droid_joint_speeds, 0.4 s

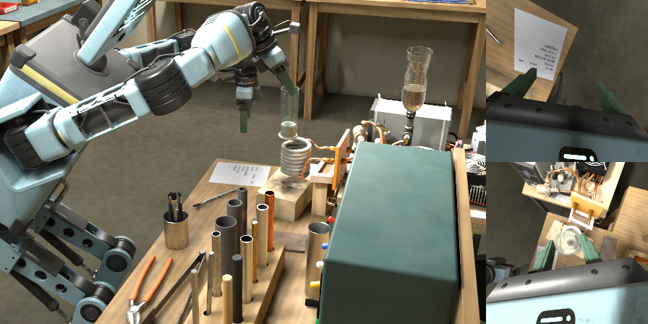R joints 151 4 -87 64 90 -82 -138, 652 34 344, 48 16 -86, 33 -94 1, 47. L joints 128 54 -83 105 93 -98 51, 522 284 137, 0 0 -100, 0 100 0, 110. Torso joints 258. Base. Camera 660 -1429 865, -7 89 -45, 100 9 1

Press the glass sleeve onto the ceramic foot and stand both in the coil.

[-0.10, -0.08, -0.01, -0.19, -0.06, 0.07, -0.11, 0.65, 0.00, 0.00, 0.00, 0.00, 0.00, 0.00, 0.00, 0.00, 0.000, 0.000, 0.000, 0.000]
